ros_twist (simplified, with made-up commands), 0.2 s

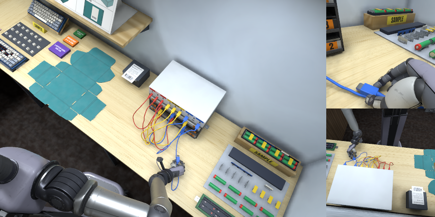R 378 -454 13, 67 18 -72, 26 -97 0, 5, tips 13 26 104, 13 51 105, 5 37 57, -8 35 51. Base. Camera 81 -424 1130, 44 12 -89, 36 -93 5

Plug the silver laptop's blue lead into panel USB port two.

twist: {linear: {x: -0.003, y: 0.001, z: 0.046}, angular: {x: 0.00, y: 0.00, z: 0.00}}
gripper: {position: 0.000}
thumb: {thumb_x: 0.000, thumb_y: 0.000, thumb_z: 0.000}
index: {index_x: -0.003, index_y: 0.007, index_z: 0.005}
middle: {middle_x: 0.000, middle_y: 0.000, middle_z: 0.000}
ring: {ring_x: 0.000, ring_y: 0.000, ring_z: 0.000}
cmd_vel: {linear: {x: 0.000, y: 0.000}, angular: {z: 0.00}}
